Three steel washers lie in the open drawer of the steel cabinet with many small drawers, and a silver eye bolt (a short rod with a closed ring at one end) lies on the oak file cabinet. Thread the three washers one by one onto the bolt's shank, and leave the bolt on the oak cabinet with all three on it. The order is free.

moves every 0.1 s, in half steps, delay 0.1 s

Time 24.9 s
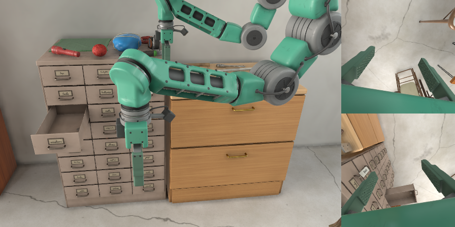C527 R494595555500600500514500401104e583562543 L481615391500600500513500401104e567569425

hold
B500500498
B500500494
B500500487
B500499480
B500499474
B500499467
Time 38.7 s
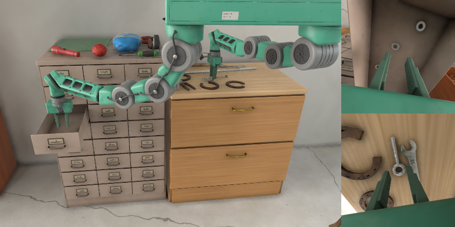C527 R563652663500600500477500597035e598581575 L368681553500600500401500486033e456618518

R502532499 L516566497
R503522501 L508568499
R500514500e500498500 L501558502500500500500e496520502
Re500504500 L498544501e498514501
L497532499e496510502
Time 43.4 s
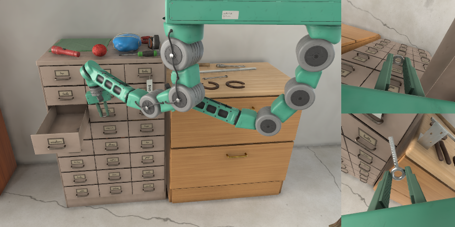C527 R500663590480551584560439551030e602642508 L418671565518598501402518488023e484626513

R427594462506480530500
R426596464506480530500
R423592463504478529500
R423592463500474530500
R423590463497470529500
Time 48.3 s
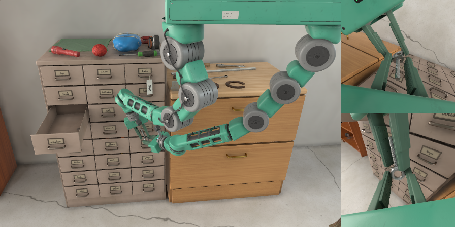C527 R465705571431530566558468575030e588638510 L468704568538592499408538487032e507634499

hold
L493484499
L482456499
L465428500
L450410500499500503500
L433412496501500506500
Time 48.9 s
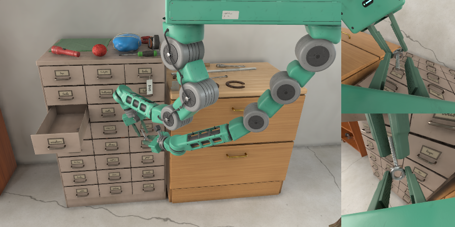C527 R465705571431530566558468575030e588638510 L465697568538592499408538487033e506632500

L412428488500500511500
L398446481501500513500e463488525
L388454476500500515500e456492525
R499498498501500502500 L387458475501500517500e456486523
L387458475501500517500
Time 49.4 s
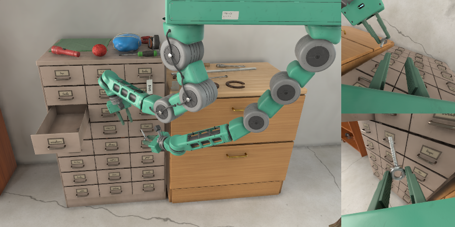C527 R465705571431530566558468575030e589639510 L444680565531595500406530487033e498627506

R500500500 L389460474501500517500
L387460470501500517500
L384462469500500515500
L386464468500500515500
L386470468500500515500
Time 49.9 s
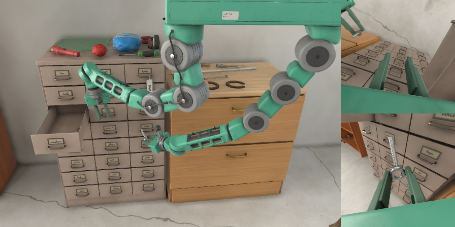C527 R465705571431529566558468575030e589639510 L416670558518598501402518487033e485623511

L386476466499500513500
L385484465499500513500
L385490465498500512500
L386500462500500511500
L387508459500498511500
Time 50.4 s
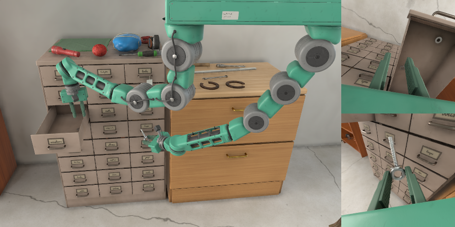C527 R465705571431529566558468575030e589639510 L388665549508600500401508487033e469619513

L391524460500498511500
L399542463499500509500
L420566471499500507500
L446590482
L475600491500500504500
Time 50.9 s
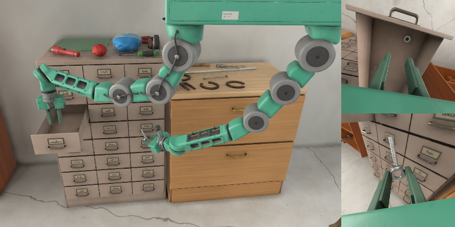C527 R465705571431529566558468575030e589639510 L363671540502600500401502486033e453613513

L492590497
L500562500
L501532502
hold
hold
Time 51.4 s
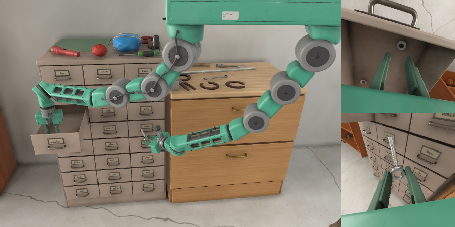C527 R465705571431529566558468575030e589639510 L360689539500600500401500486033e450615513

L501502502
L501504497
L499518483
L498534466
L500544470
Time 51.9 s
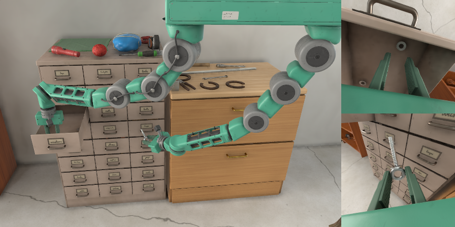C527 R465705571431529566558468575030e589639510 L360690538500600500401500486033e450615513

L499542483
R500500500 L499534498
L499524503
L498514501
hold
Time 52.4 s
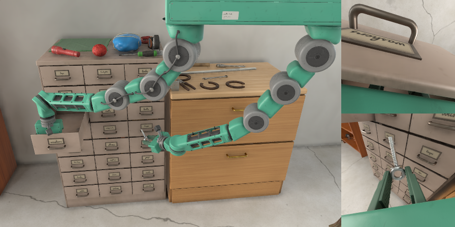C527 R465705571431529566558468575030e588639510 L360699534500600500401500486033e449616512

L502508499500500500485
hold
hold
hold
hold
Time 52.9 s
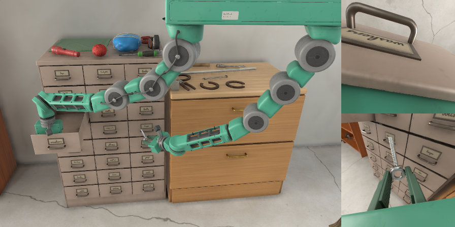C527 R465705571431529566558468575030e588639510 L359699534500600500401500487027e449616512

hold
hold
L502504499500500500493
L502504499500500500504
hold
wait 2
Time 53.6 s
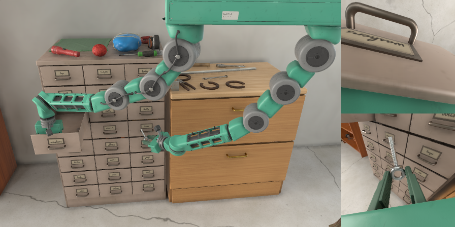C527 R465705571431529566558468575030e588639510 L359699534500600500401500487023e449616512

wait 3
L502476499
L504446498
L500408500e514502496
L506394504e513498499
L521388513e516498502
L543396523500500496500
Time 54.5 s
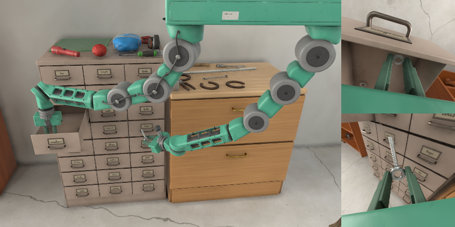C527 R465705571431529566558468575030e588639510 L360685534499600500401499486023e452617511

L570418537499500494500
L590440547501502491500
L603460554500502489500
L610474553502502488500
L613492551501500487500
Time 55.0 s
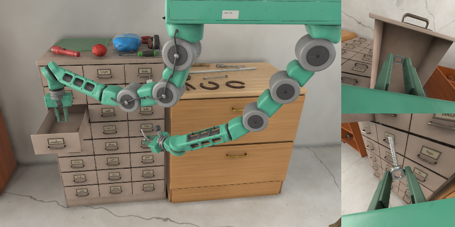C527 R465705571431529566558468575030e588638510 L376666543503600500401503487023e463619513

L614506549501500487500
L616518546500500485500
L617526544500502485500
L618532541500502485500
L619534538500500485500
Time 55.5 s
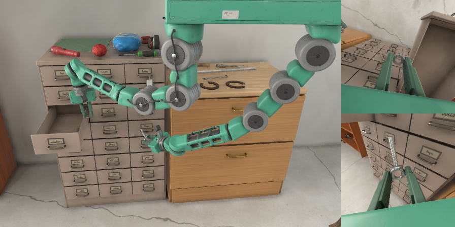C527 R465705571431529566558468575030e588638510 L404667554513599501402513488023e479622512

L618536537500500485500e559516486
L617538535499500483500
L616538533499500483500
L617536530499500483500
L620534527499500483500
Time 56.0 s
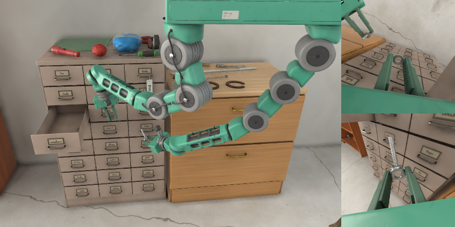C527 R465705571431529566558468575030e588638510 L432676563524597500404524488023e493625508

L618532526499500483500
L601526522499500483500
L577520517499498487500
L543510510
L517504504
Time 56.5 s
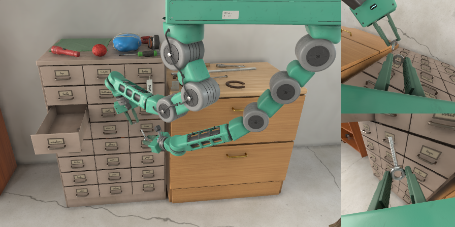C527 R465705571431529566558468575030e588638510 L457683568536593499407536487023e502625503

hold
hold
hold
L510520498499502498500
L517538495e508520492
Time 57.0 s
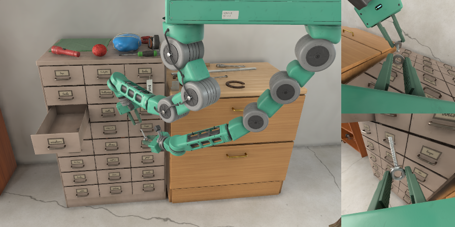C527 R465705571431529566558468575030e588638510 L459683569537593500408537487023e503625503

L520542496e509522492
L514532498e508516492
L511524500e507510495
Re498494501 L511526500e505512496
L513534499
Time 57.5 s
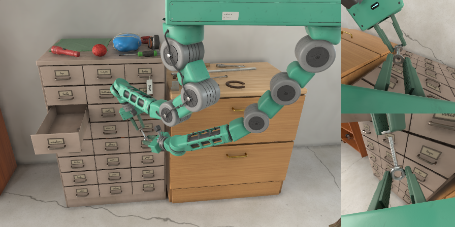C527 R465705571431529566558468575030e589639510 L463691568538593499408537487023e505629501

L517544499
L521550498
L520544500
L513530501
hold
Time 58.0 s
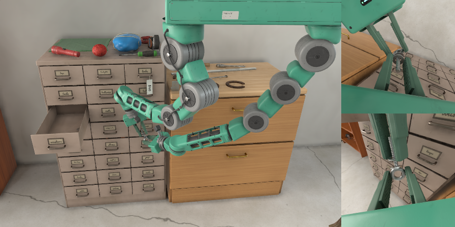C527 R465705571431529566558468575030e588638510 L467701568538593499408537487023e507633500

hold
hold
hold
L500500500499500498510
hold
hold
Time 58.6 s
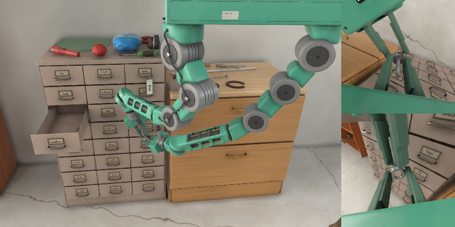C527 R465705571431529566558468575030e588638510 L467703568538592499408538487023e507633500

hold
hold
hold
L494484501
L482458499
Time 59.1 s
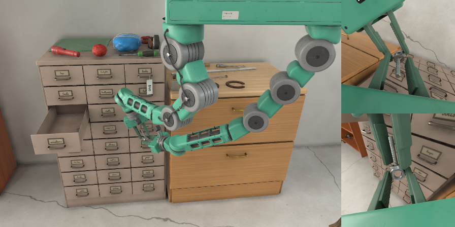C527 R465705571431529566558468575030e588638510 L467703568538592499408538487033e507633500

L465430500501498502500
L452416499503498503500
L434418498504498505500
L413432496508498509500
L395448495512498512500
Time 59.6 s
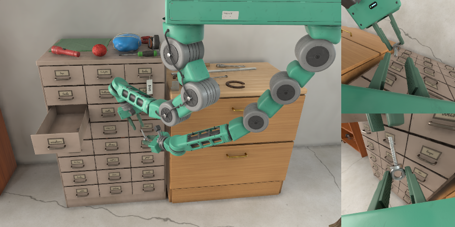C527 R465705571431529566558468575030e588638510 L458687568537593501408536487033e504628502

L388458493513498516500
L386462492513498516535
L386462492516498517500e457504516
Re500500500 L384462489516496517500e454506513
L385462486516496517500
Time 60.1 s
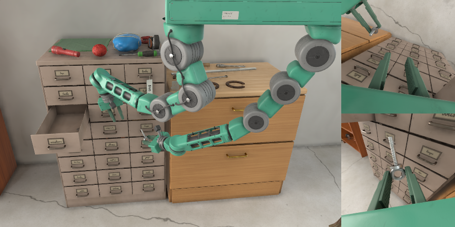C527 R465705571431529566558468575030e589639510 L432676566526596512404527489033e494626507

L387462485516496517500
L385466486516496517500
L384470484516496517500
L384476482516496517500
L385486480517496519500
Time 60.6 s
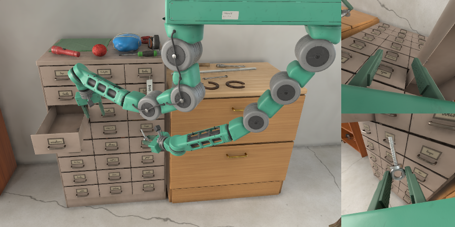C527 R465705571431529566558468575030e588639510 L404668563512596526402515489068e481625509

L384498478517496519500
L389514476516494517500
L394528476515494515500
L416544482512496512500
L450554489508498508500
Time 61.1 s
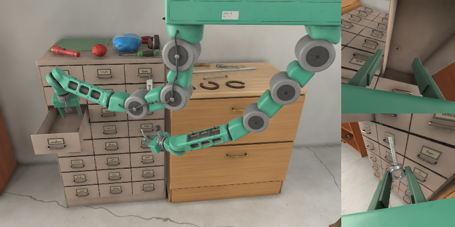C527 R465705571431529566558468575030e588639510 L377668557498592539401504486068e468624508

L481550497
L498530501
hold
hold
hold
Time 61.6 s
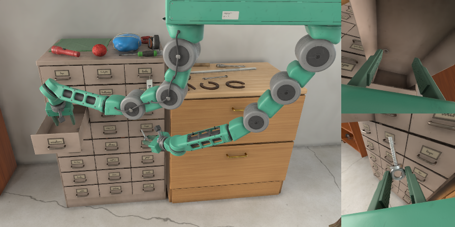C527 R465705571431529566558468575030e588638510 L370676556495591542401501486068e465624507

L498524516501500502500
L496546532
L496564547499500503500
L494562553
L492552553
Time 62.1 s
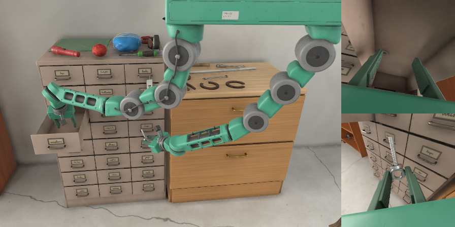C527 R465705571431529566558468575030e588639510 L369683561494591542401500486068e464625509

L493538549
L493524549
L493518549
L493514549
L492514543
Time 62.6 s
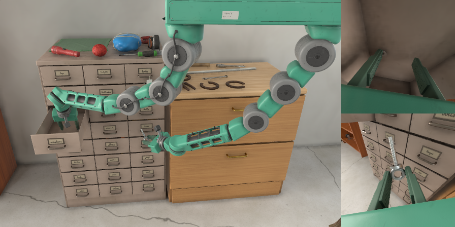C527 R465705571431529566558468575030e588638510 L368693573494591541401500486068e460623515

L497516528
L496516511
L489512489
L477506477
L472506471
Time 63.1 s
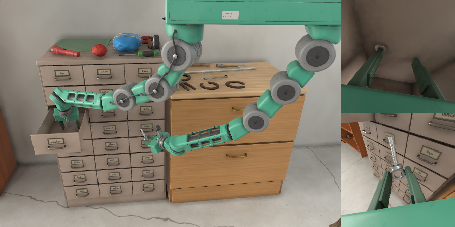C527 R465705571431529566558468575030e588638510 L366696579494591542401500486068e456620518

L473500472
L486480482498504501500
L497462493497510503465
L504464500492520506500
L510482502487528506500
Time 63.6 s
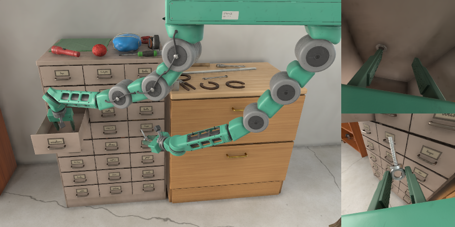C527 R465705571431529566558468575030e588639510 L362693574494591541401499488068e453617517

L512496502485532504500
L511498500486534504500
L514500498487536506500
L513498499485536506500
L513500499485534506500
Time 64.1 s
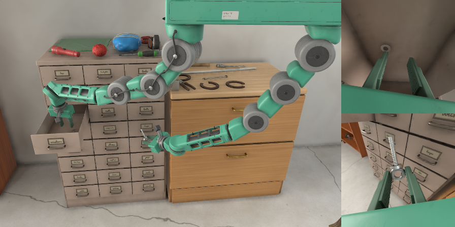C527 R465705571431529566558468575030e588639510 L364690574500595532401495515039e451614520

L511498500485534504500
L512500497485534504500
L513500499485534506500
L512500497485534506500
L511498500485534506500
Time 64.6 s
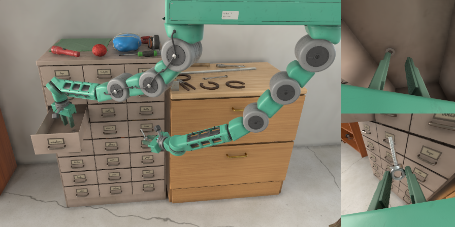C527 R465705571431529566558468575030e588638510 L367690573502598519410494543033e451612523

L508498499485534504500
L508498499487534506500
L510498498485534506500
L511500500485534506500
L509500501486528504500
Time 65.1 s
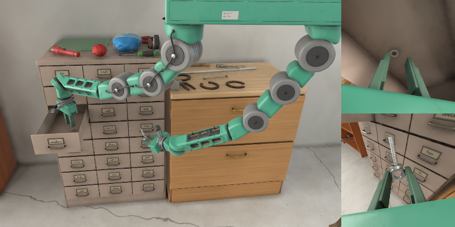C527 R465705571431529566558468575030e588638510 L369690573501600507426496568033e452612526

L504498500490522502500
hold
L501500497
L501500497500500500500
hold
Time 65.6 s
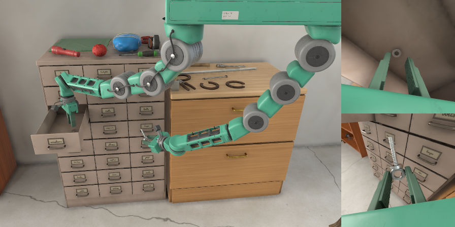C527 R465705571431529566558468575030e588638510 L371690573500600500438500578033e453612528

L500500500
L501512502
L503530501
L506542499
L504540500
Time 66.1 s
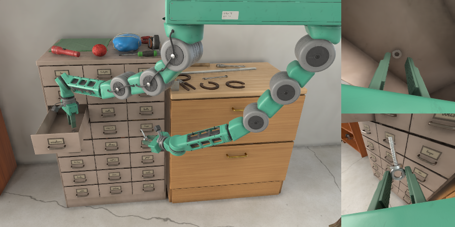C527 R465705571431529566558468575030e588638510 L371692573500600500438500578033e453612528

L503530501
L499522503
L498514501
L500508500
hold
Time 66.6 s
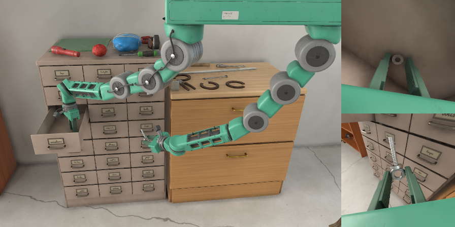C527 R465705571431529566558468575030e588638510 L371699573500600500438500578033e452612529

L501506497500500500484
hold
hold
hold
hold
hold
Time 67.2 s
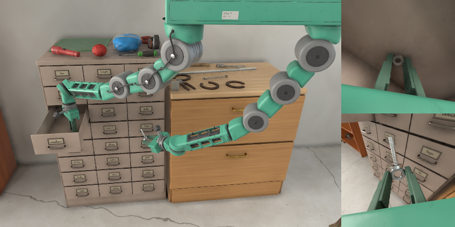C527 R465705571431529566558468575030e588639510 L371699573500600500438500578024e452612529

hold
L502502499500500500493
L502502499500500500504
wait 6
L502474499
L502444499
L500408500
L502392499e512502493
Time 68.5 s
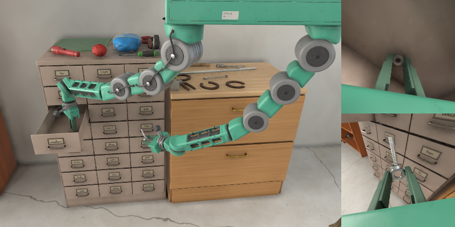C527 R465705571431529566558468575030e588639510 L372695573499600500438500578023e453613528

L517384495501492497500
L538394488499484494500
L565416479499472492500
L582440473497464488500
L594466475497462488500
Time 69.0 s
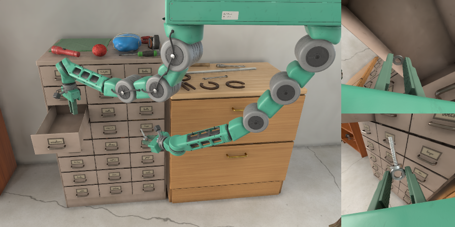C527 R465705571431529566558468575030e588639510 L378670571501600500431500572023e460615525

L601484481494460487500
L608506488494460485500
L613522495494460485500
L617534500493462483500
L619540503493462483500
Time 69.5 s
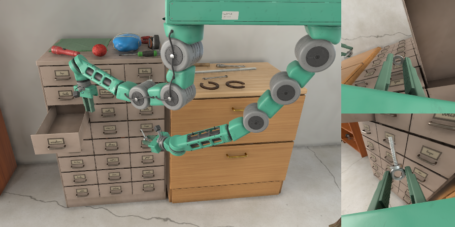C527 R465705571431529566558468575030e588639510 L402667567510599499412510546023e475619518

L622542504493462483500
L620542505493464483500
L622540504492466482500e559510470
L622538504492466482500e556510469
L623534504490464482500
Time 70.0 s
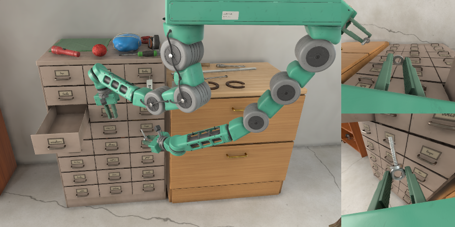C527 R465705571431529566558468575030e588639510 L431676568523597498404523517023e491622511

L619530503490466482500
L603524502491470484500
L581516502494478485500
L546508502496486491500
hold
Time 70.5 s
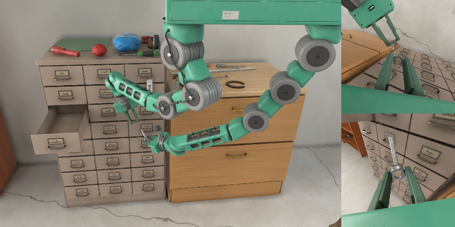C527 R465705571431529566558468575030e588638510 L457683568535593499407535490023e503622503

hold
L500502500
hold
L506512499
L514530498
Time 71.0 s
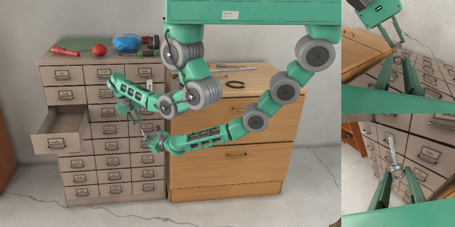C527 R465705571431529566558468575030e588638510 L459683568537593499408537487023e503622503

L518540497
L516538497
L513530499
L511526500
L512528502
